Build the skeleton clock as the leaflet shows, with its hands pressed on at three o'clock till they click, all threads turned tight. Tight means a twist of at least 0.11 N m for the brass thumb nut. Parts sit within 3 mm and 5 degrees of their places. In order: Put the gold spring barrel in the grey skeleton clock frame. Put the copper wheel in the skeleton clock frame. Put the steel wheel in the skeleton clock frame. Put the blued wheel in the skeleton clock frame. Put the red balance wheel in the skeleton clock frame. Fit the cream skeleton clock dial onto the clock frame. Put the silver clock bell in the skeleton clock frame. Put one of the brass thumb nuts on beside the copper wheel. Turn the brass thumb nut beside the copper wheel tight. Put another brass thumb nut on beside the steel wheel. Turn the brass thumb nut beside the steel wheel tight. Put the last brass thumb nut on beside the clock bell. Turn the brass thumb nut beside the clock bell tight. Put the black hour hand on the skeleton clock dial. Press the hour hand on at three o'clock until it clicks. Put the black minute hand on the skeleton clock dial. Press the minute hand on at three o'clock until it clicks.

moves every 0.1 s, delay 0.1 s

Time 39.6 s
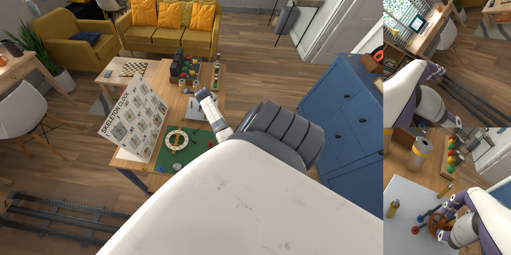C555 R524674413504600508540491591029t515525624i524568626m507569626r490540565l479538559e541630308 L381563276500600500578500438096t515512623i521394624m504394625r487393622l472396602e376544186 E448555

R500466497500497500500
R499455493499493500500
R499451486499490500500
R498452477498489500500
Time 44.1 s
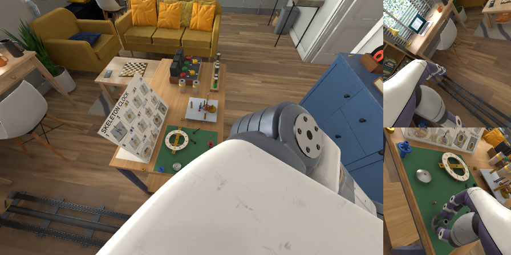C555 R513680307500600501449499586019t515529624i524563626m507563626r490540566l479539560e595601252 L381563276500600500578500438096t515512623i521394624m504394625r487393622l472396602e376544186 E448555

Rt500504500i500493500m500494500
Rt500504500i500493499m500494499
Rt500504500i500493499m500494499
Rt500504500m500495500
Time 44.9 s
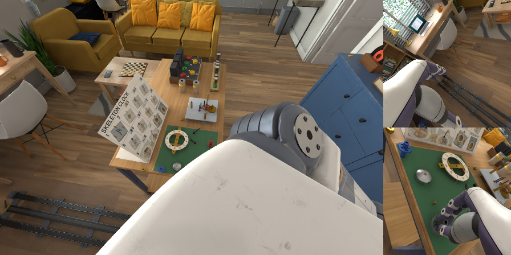C555 R513680307500600501449499586004t515535624i524554626m506555625r490540565l478539559e595601252 L381563276500600500578500438096t515512623i521394624m504394625r487393622l472396602e376544186 E448555

R500500500t501507498i499495498m500496498r500500497l501500497
R500498500r500500497
R500495500r500500497l500500498
R500492500
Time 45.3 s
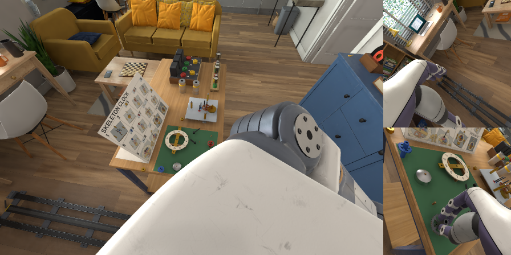C555 R513679307500600501449499586003t515535624i524553625m506554625r490540561l479539556e595601252 L381563276500600500578500438096t515512623i521394624m504394625r487393622l472396602e376544186 E448555

R500489500r500501498l500501498
R500487500
R500486500
R500485500r499501499l500501499
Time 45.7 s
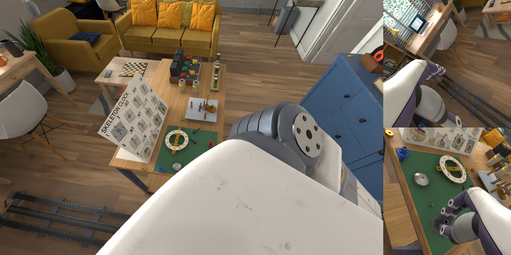C555 R513675307500600501449499586003t515535624i524553625m506554625r491540559l479540554e596600252 L381563276500600500578500438096t515512623i521394624m504394625r487393622l472396602e376544186 E448555

R500487500
hold
Rt502508498r500501499l500500499
R500500500
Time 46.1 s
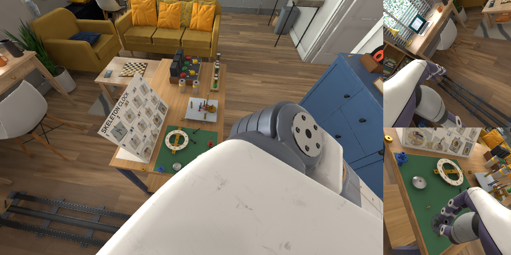C555 R513671307500600501449499586003t515535624i524553625m506554625r490541558l478541553e598598252 L381563276500600500578500438096t515512623i521394624m504394625r487393622l472396602e376544186 E448555

hold
R499499502
R497493515500501500500
R494486531
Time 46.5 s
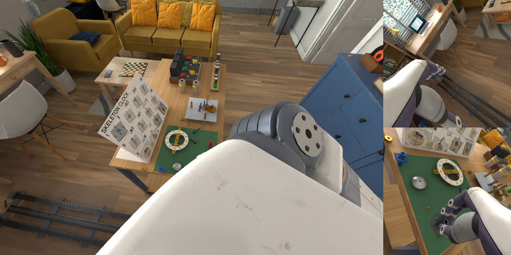C555 R512670308500600501449500586003t515536624i524553625m506554625r490542557l478541552e598598252 L381563276500600500578500438096t515512623i521394624m504394625r487393622l472396602e376544186 E448555

R491482545500502500500
R489482551500503500500e496518552
R490482553500503500500e494516554
R493480553500503500500
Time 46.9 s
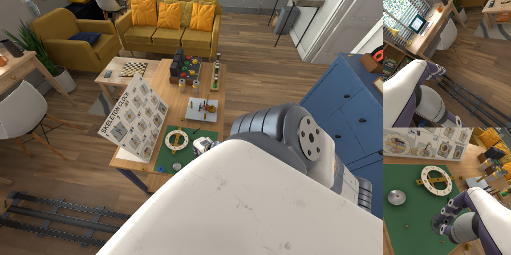C555 R509664325500600501452499588003t515536624i524553625m506554625r490542557l478541552e597604268 L381563276500600500578500438096t515512623i521394624m504394625r487393622l472396602e376544186 E448555

R499474551500505500500
R506470548500506500500
R510471547501508500500
R512475549501509500500
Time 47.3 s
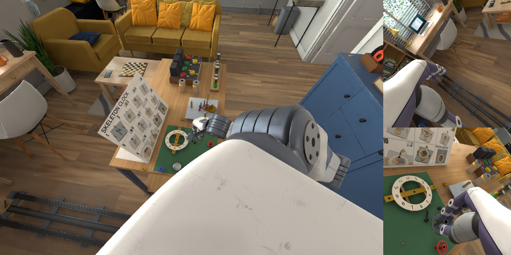C555 R509653346500600500458500591003t515536624i524553625m506554625r490542557l478541552e595606286 L381562276500600500578500438096t515512623i521394624m504394625r487393622l472396602e376544186 E448555

R513481552501511500500e494497530
R514486554501513500500
R514492555501514499500
R513496556501514500500
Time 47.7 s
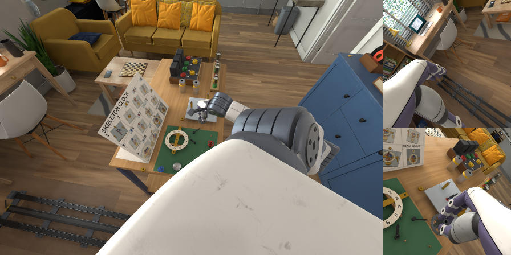C555 R514646367500600501474499596003t515536624i524553625m506554625r490542557l478541552e593606298 L381563276500600500578500438096t515512623i521394624m504394625r487393622l472396602e376544186 E448555

R511500556500512500500
R508503557501511500500e483499533
R506505557501509500500e481498534
R505506557501509500500e479498533
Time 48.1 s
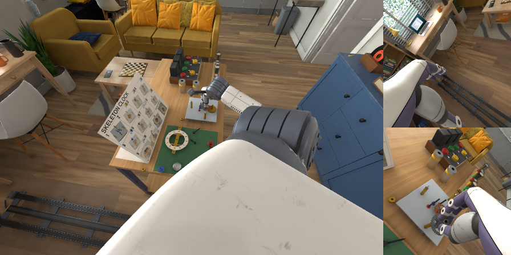C555 R518646390500600501490499599003t515536624i524553625m506554625r490542557l478541552e586607311 L381563276500600500578500438096t515512623i521394624m504394625r487393622l472396602e376544186 E448555

R504509556501508500500
R504513555501508500500
R503518547501507500500
R502521537501506500500
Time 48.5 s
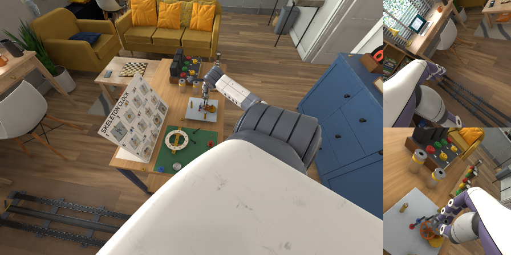C555 R520650413500600502502498600003t515536624i524553625m506554625r490542557l478541552e577606323 L381562276500600500578500438096t515512623i521394624m504394625r487393622l472396602e376544186 E448555

R501522523501504499500
R500520511
R499513502501501500500
hold
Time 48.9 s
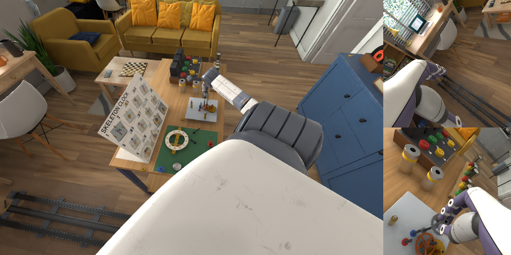C555 R521658421501600502507498600003t515536624i524553625m506554625r490542557l478541552e569608328 L381563276500600500578500438096t515512623i521394624m504394625r487393622l472396602e376544186 E448555

hold
R500500500
hold
R500502500
R500504499
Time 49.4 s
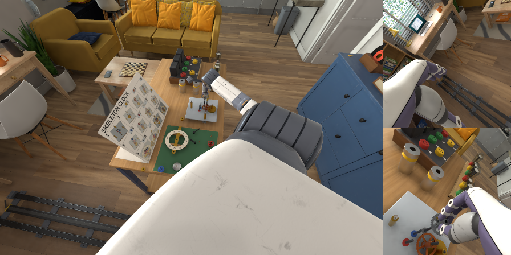C555 R521659422500600503507497600003t515536624i524553625m506554625r490542557l478541552e568609328 L381562276500600500578500438096t515512623i521394624m504394625r487393622l472396602e376544186 E448555

R501505499
R501505499
R500505500
R500505500
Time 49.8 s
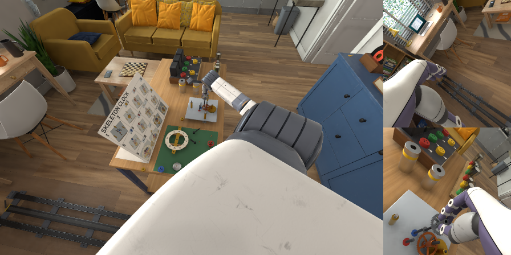C555 R521661421500600503507497600003t515536624i524553625m506554625r490542557l478541552e568609328 L381562276500600500578500438096t515512623i521394624m504394625r487393622l472396602e376544186 E448555

R500503500
hold
R500500500
hold
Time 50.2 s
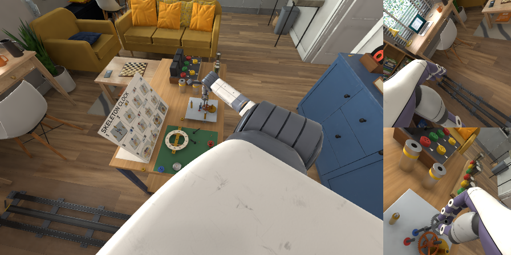C555 R521662421500600503507497600003t515536624i524553625m506554625r490542557l478541552e567610327 L381562276500600500578500438096t515512623i521394624m504394625r487393622l472396602e376544186 E448555

hold
R500510500
R500520500
R500525500
R500522500
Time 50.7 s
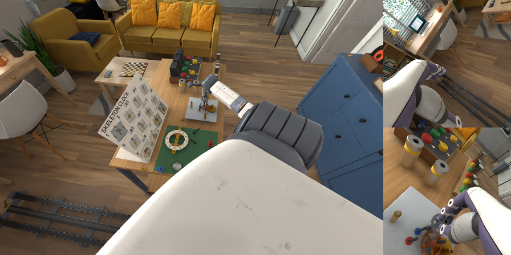C555 R521667421500600502507498600003t515536624i524553625m506554625r490542557l478541552e566611327 L381562276500600500578500438096t515512623i521394624m504394625r487393622l472396602e376544186 E448555

R500517500
R500511500
R500505500
hold
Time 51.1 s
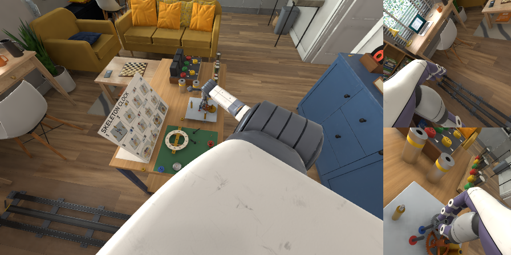C555 R521673421500600502507498600003t515536624i524553625m506554625r490542557l478541552e564613326 L381562276500600500578500438096t515512623i521394624m504394625r487393622l472396602e376544186 E448555

hold
Rt501506499m500498500
Rt500502500i499499500m500499500
Rt500499500i500501500m500501500
Rt500497500i500503500m500503500
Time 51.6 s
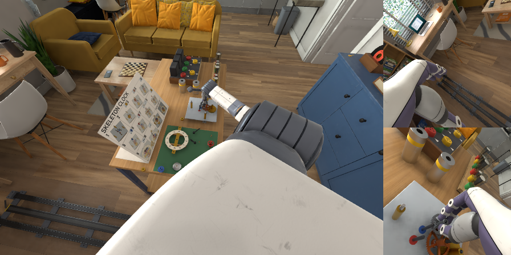C555 R521674421500600503507497600004t515535625i524553625m506555625r490542557l478541552e564613326 L381562276500600500578500438096t515512623i521394624m504394625r487393622l472396602e376544186 E448555

Rt500495499i500505499m500505499
Rt500489500i500515500m500513500r500499504l500499503
Rt500493500i500512500m500511500
hold
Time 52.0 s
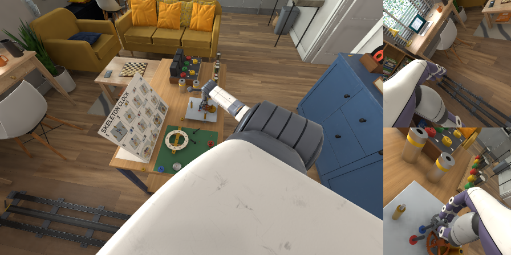C555 R521674421500600503507497600017t515529624i524561625m506561625r490541558l478541553e564613326 L381562276500600500578500438096t515512623i521394624m504394625r487393622l472396602e376544186 E448555

Rr500500502l500500502
Rr500500502
Rr500500502
Rr500500502l501500502
R500499500i499500500r500500502
Rr500500502
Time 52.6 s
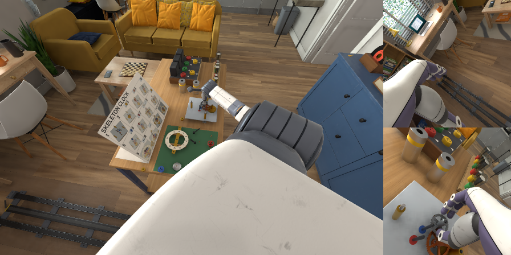C555 R521674421500600503507497600028t515525624i524568625m506569625r490541564l478540557e564613326 L381562276500600500578500438096t515512623i521394624m504394625r487393622l472396602e376544186 E448555

R500497500l500500501
R499488497500499500500r500499501
R496479492l500499501
R487480477500497500500
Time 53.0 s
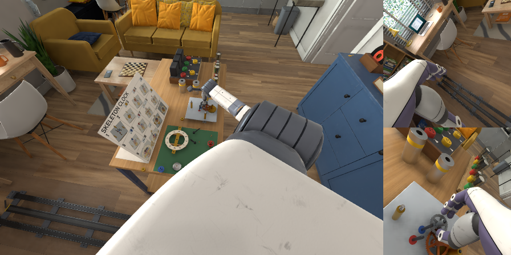C555 R521672421500600503507497600028t515525624i523568625m506569625r490541566l478540558e565613326 L381563276500600500578500438096t515512623i521394624m504394625r487393622l472396602e376544186 E448555

R479489460500496500500e515503484
R473495450499494500500
R472497449499494500500
R472499449499494500500
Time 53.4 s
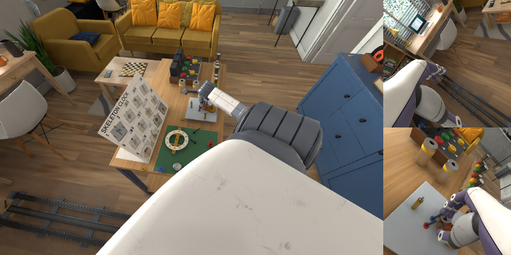C555 R514666407500600503501497600028t515525624i523568625m506569625r490540566l478539559e570613320 L381563276500600500578500438096t515512623i521394624m504394625r487393622l472396602e376544186 E448555

R473499449499495500500
R473500449499494500500
R472500449499494500500e501508483
R472500449499494500500
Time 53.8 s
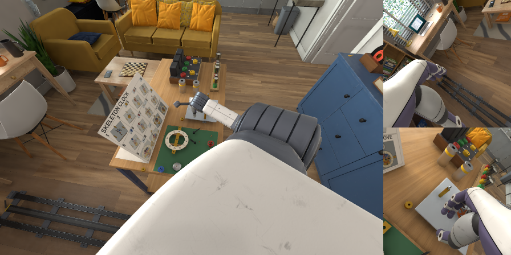C555 R503665387500600502493498600028t515525624i523568625m506569625r490540566l478539559e572618311 L381563276500600500578500438096t515512623i521394624m504394625r487393622l472396602e376544186 E448555

R473500449500494500500
R473500449499494500500
R472500449499495500500
R472500450499495500500e490511484
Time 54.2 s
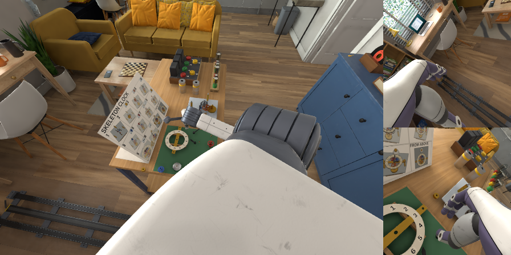C555 R491665366500600502485498599028t515525624i523568625m506569625r490540566l478539559e570622304 L381563276500600500578500438096t515512623i521394624m504394625r487393622l472396602e376544186 E448555

R472501449500494500500e489511484
R472502449500494500500e488511483
R473502449499494500500
R473502449499494500500
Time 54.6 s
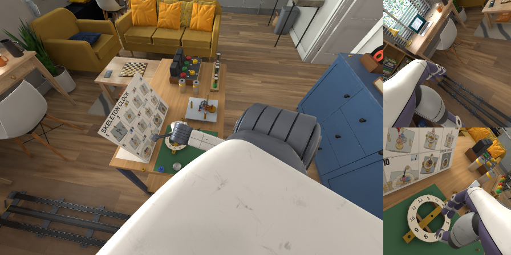C555 R480666345500600502478498597028t515525624i523568625m506569625r490540566l478539559e566627297 L381563276500600500578500438096t515512623i521394624m504394625r487393622l472396602e376544186 E448555

R473503449499494500500
R473505450499494500500
R473507451499495500500e482509480
R478511459500495500500
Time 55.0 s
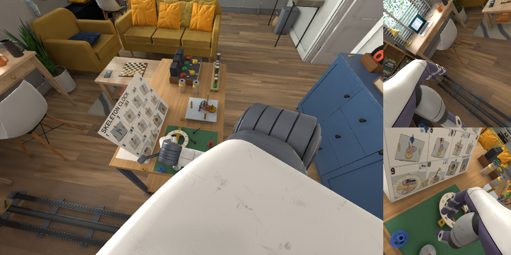C555 R469667324500600501470499595028t515525624i523568625m506569625r490540566l478539559e559631288 L381563276500600500578500438096t515512623i521394624m504394625r487393622l472396602e376544186 E448555

R484513470500496500500
R491509484
hold
hold
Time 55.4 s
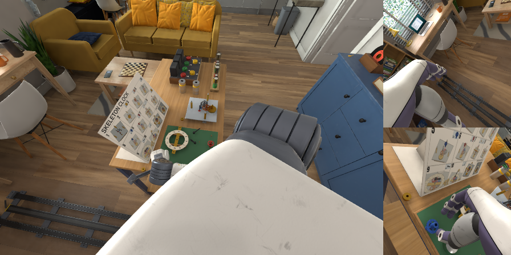C555 R462671311500600501465499594028t515525624i523568625m506569625r490540566l478539559e554633282 L381563276500600500578500438096t515512623i521394624m504394625r487393622l472396602e376544186 E448555

hold
hold
R500508500
R500515499
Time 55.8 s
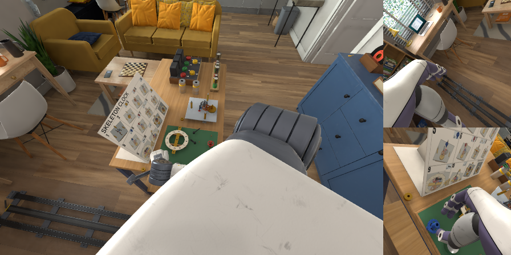C555 R462671311500600501465499594028t515525624i523568625m506569625r490540566l478539559e554633282 L381563276500600500578500438096t515512623i521394624m504394625r487393622l472396602e376544186 E448555

R500517499
R500514500
R500511500
R500508500
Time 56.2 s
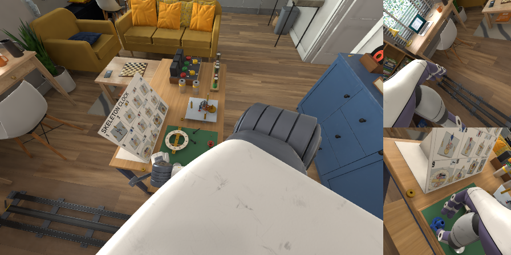C555 R462677311500600501465499594028t515525624i523568625m506569625r490540566l478539559e554633281 L381563276500600500578500438096t515512623i521394624m504394625r487393622l472396602e376544186 E448555

R500504500
R500502500
hold
hold
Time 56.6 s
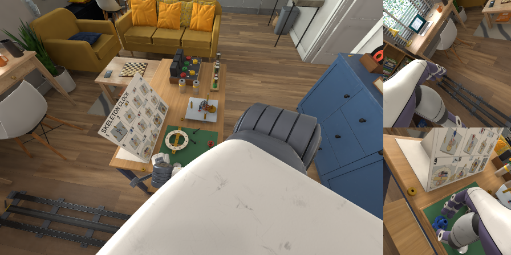C555 R462679311500600501465499594028t515525624i523568625m506569625r490540566l478539559e554633281 L381563276500600500578500438096t515512623i521394624m504394625r487393622l472396602e376544186 E448555

hold
Rt500505500i500496500m500495500
hold
Rt500505500i500496500m500495500
Rt500505500i500496500m500495500
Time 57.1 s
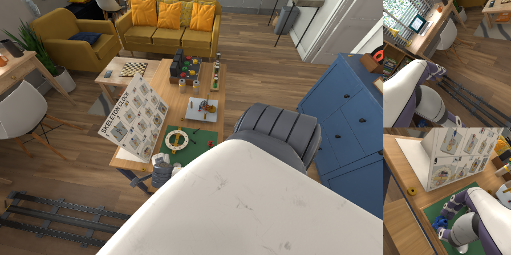C555 R462679311500600501465499594020t515529625i523565625m506564625r490540566l478539559e554633281 L381563276500600500578500438096t515512623i521394624m504394625r487393622l472396602e376544186 E448555

Rt500505500i500496500m500495500
Rt500505500i500496500m500495500
Rt500505500i500496500m500495500
Rt500505500i500496500m500495500
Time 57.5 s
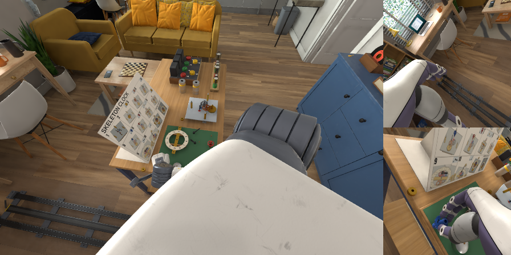C555 R462679311500600501465499594009t515535625i523560625m506558625r490540566l478539559e554633281 L381563276500600500578500438096t515512623i521394624m504394625r487393622l472396602e376544186 E448555

Rt499500500i500495500m500497500
Rt500502499i500499500m500499499
Rt500507497i500499499m500498498r500500499
Rt501510497i500499499m500497498r500500497l501500497
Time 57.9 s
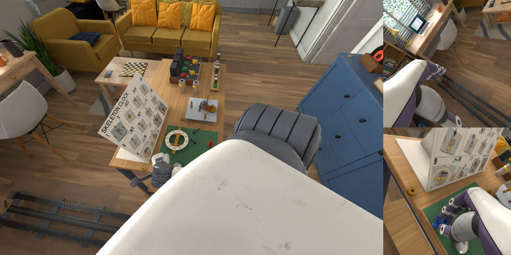C555 R462679311500600501465499594006t515536625i524557626m507556625r490540566l478539559e554633281 L381563276500600500578500438096t515512623i521394624m504394625r487393622l472396602e376544186 E448555

R500499500i499497499
R500498500t501507499m499496499r500500497
R500495500r500500497l500500498
R500492500t501506498l500500498
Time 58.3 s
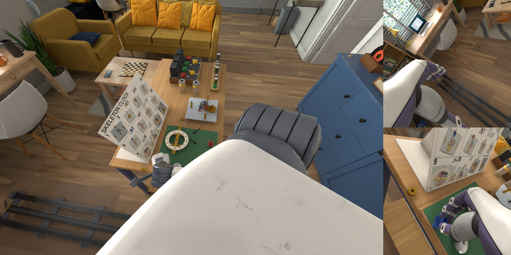C555 R462679311500600501465499594004t515538624i523558625m506556625r490540562l479539556e554633281 L381563276500600500578500438096t515512623i521394624m504394625r487393622l472396602e376544186 E448555

R500489500r500500497l500501498
R500487500
R500486500e499500504
R500484500r500501499l500501498
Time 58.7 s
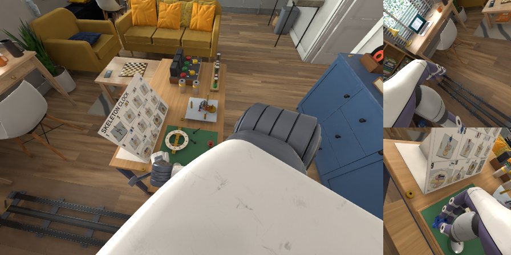C555 R462674311500600501465499594004t515538624i523558626m506555625r490540559l479540554e554633281 L381563276500600500578500438096t515512623i521394624m504394625r487393622l472396602e376544186 E448555

R500487500
hold
Rt500506498r500501499
hold
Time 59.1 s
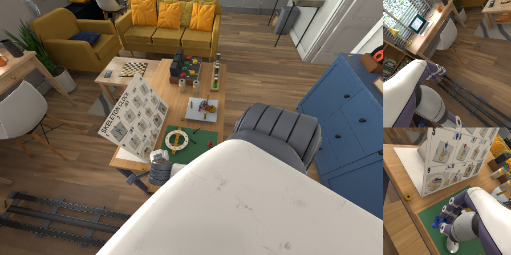C555 R462670311500600501465499594004t515538624i523558626m506555625r490541558l478541552e554633282 L381563276500600500578500438096t515512623i521394624m504394625r487393622l472396602e376544186 E448555

hold
R504486508r499501499
R509473517500499501500
R515469531
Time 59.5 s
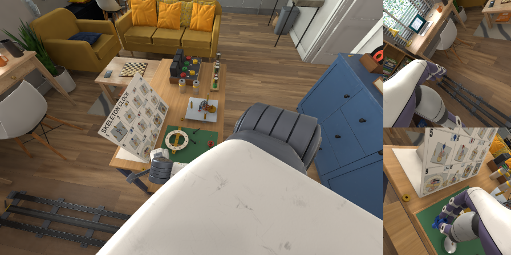C555 R463667313500600501465499594004t515538624i523558625m506555625r490542557l478541552e554633283 L381563276500600500578500438096t515512623i521394624m504394625r487393622l472396602e376544186 E448555

R521476540501498500500e518491528
R524483547e523487532
R526487550501499500500e526484531
R526492550501499501500
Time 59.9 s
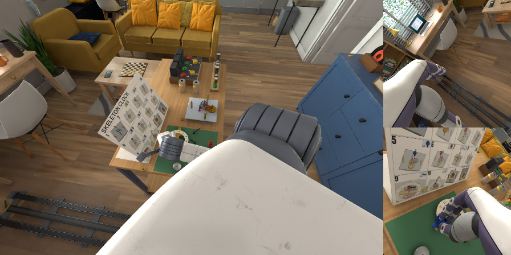C555 R471658329499600502463498593004t515538624i523558625m506555625r490542557l478541552e560630293 L381563276500600500578500438096t515512623i521394624m504394625r487393622l472396602e376544186 E448555

R525493550
R525496549501499500500
R526497550501498500500
R526498551
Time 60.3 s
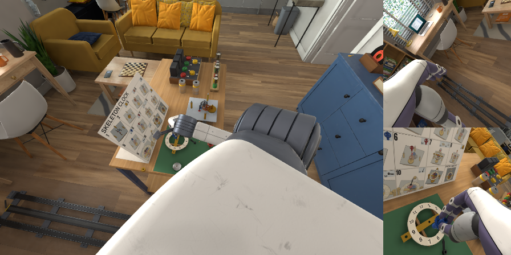C555 R481655350499600503461497592004t515538624i523558625m506555625r490542557l478541552e570623303 L381563276500600500578500438096t515512623i521394624m504394625r487393622l472396602e376544186 E448555

R526499551501499501500e521476521
R526500550501499501500
R526500550i499496498
R526500550501499500500
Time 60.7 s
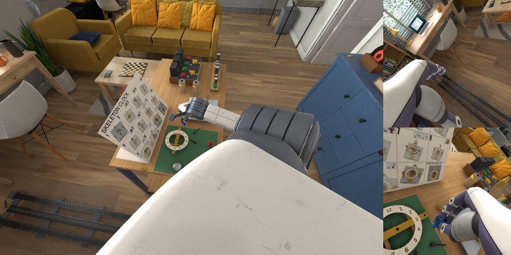C555 R492655370497600503459496591004t515538624i523558625m506555625r490542557l478541552e579613311 L381563276500600500578500438096t515512623i521394624m504394625r487393622l472396602e376544186 E448555

R526500550501499500500
R526501550502499501500
R526501550502499501500
R526502550501498501500
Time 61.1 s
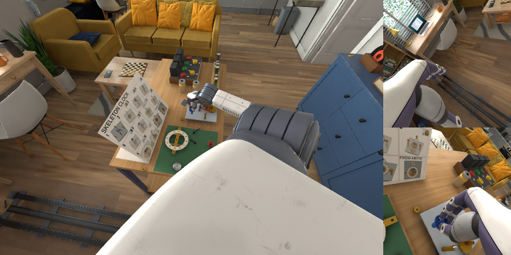C555 R503655391497600505458494590004t515538624i523558625m506555625r490542557l478541552e583605318 L381563276500600500578500438096t515512623i521394624m504394625r487393622l472396602e376544186 E448555

R525501550
R523502545501499500500
R520504538
R514507527501499500500e495491513
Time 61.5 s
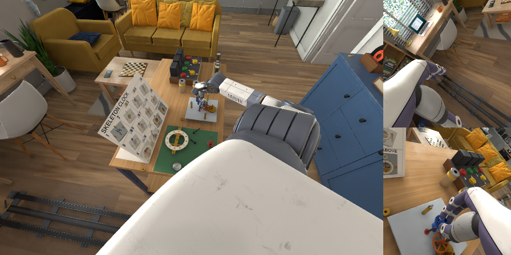C555 R512656410496600505456494589004t515538624i523558625m506555625r490542557l478541552e582598326 L381563276500600500578500438096t515512623i521394624m504394625r487393622l472396602e376544186 E448555

R509508517
R504506508501500500500
hold
hold
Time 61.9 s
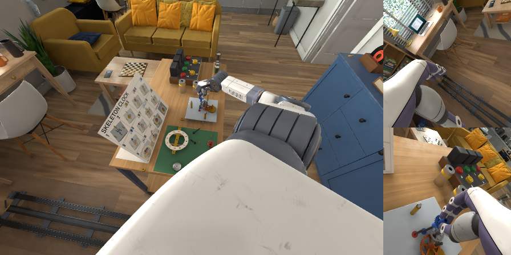C555 R516659417496600506455493589004t515538624i523558625m506555625r490542557l478541552e580596330 L381563276500600500578500438096t515512623i521394624m504394625r487393622l472396602e376544186 E448555

hold
hold
R499503500500500498500
R499505500500500496500
R499506500500500496500
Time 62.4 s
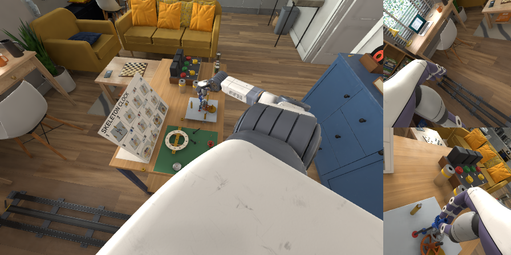C555 R516659417497600506455493589004t515538624i523558625m506555625r490542557l478541552e580596330 L381563276500600500578500438096t515512623i521394624m504394625r487393622l472396602e376544186 E448555

R499504500
R500504499
R500504500
R501503500
